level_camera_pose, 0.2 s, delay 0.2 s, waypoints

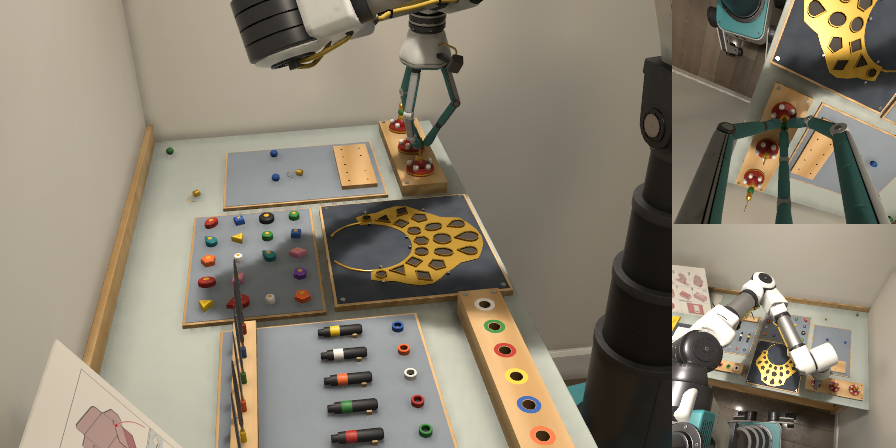R 127 576 1204, -3 100 4, -100 -3 0, 10, tips 0 -11 200, 10 6 199, -10 6 199. Base. Camera 658, -2 53 85, 100 4 0
R532644551497600504400497500010t500500500i500500500m500500500 B500500500

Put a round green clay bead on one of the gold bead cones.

R532646551497600504400497500000t500506498i488495495m511495496
